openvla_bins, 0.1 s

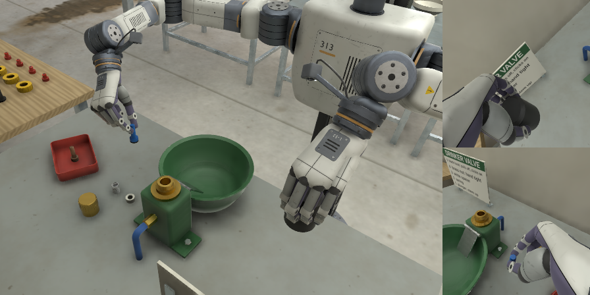R -219 -51 852, 43 78 46, -33 61 -73, 0, tips 15 35 124, 16 57 125, 6 44 64, -9 41 57, -21 41 52. L 133 86 574, -4 76 65, 72 -43 55, 47, tips 15 -13 125, 21 -75 125, 4 -76 125, -12 -68 122, -28 -70 110. Base. Camera 1508, 5 -76 -65

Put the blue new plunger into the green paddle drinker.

136 133 114 128 128 128 0 128 128 128 128 128 128 128 128 128 128 128 128 128 128 128 128 128 128 128 128 128 85 128 128 128 128 128 128 128 128 128 128 128 128 128 128 128 128 128 128
